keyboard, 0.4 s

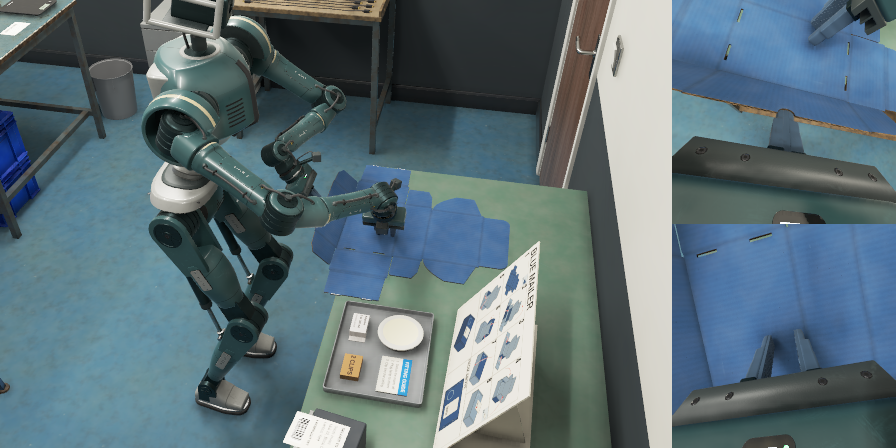R 129 1262 1461, 10 90 42, 98 0 -21, 29. L -44 1234 1537, 62 77 -15, -22 -1 -98, 0. Base. Camera 2080, 0 65 76, 100 1 0

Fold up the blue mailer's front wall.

L> d55 r15 s12
